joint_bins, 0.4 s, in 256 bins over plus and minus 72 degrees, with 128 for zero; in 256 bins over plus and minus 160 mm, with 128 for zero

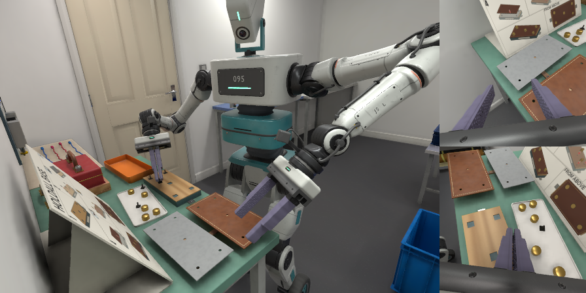R joints 5 45 -9 125 -112 72 -20, 433 -169 892, 38 58 -72, 81 -58 -4, 3. L joints -44 113 16 118 81 -7 -169, 505 260 928, 59 -46 -67, -62 -78 0, 76. Torso joints 368. Base. Camera 874 517 1281, -71 -62 -34, -63 77 -7

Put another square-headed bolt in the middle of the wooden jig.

130 135 127 124 148 137 109 0 128 128 128 128 128 128 128 152 128 128 128 128
